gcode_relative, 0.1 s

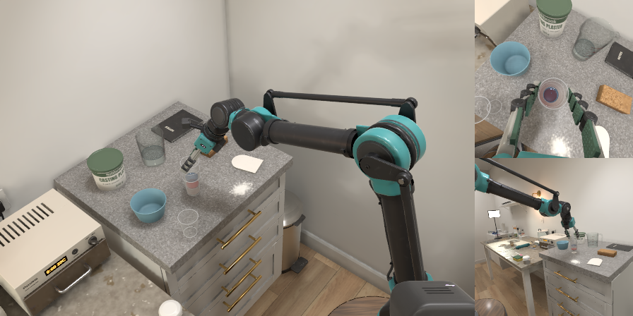R 752 485 132, 24 49 -84, 90 -43 0, 56. Camera -358 395 1093, 75 -4 -66, -8 -100 -4

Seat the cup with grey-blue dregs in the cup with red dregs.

G91 G1 X0.0 Y0.0 Z0.0 A0.0 B0.0 C0.0 S80.4
